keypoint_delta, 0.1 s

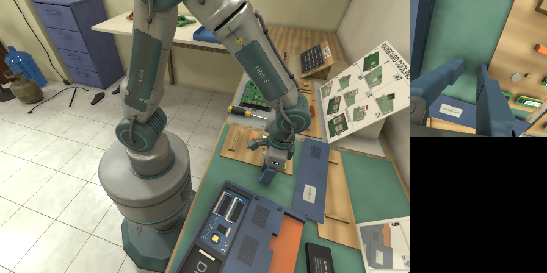R 212 528 357, 1 100 2, 32 -2 95, 30. Base. Camera 1360, 1 72 70, 100 -2 0

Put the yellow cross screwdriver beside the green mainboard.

R499499505501500501501499501 B500500500
